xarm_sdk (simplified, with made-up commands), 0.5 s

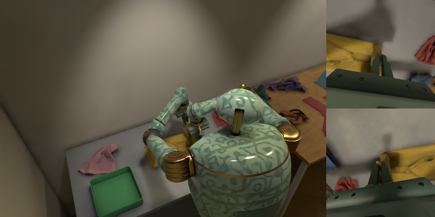R 399 24 121, 2 -13 -99, -13 98 -14, 9. L 552 50 123, 2 -13 -99, 14 -98 13, 7. Base. Camera -493 410 1152, 75 -16 -64, -26 -96 -6
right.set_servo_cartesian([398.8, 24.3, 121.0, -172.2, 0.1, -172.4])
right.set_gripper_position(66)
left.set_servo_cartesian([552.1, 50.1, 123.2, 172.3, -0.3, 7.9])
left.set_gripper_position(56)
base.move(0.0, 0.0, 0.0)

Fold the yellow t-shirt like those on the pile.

right.set_servo_cartesian([399.1, 24.6, 120.7, -172.1, 0.1, -172.4])
right.set_gripper_position(65)
left.set_servo_cartesian([552.5, 50.5, 123.0, 172.1, -0.3, 7.9])
left.set_gripper_position(45)
base.move(-14.2, 110.7, 0.0)
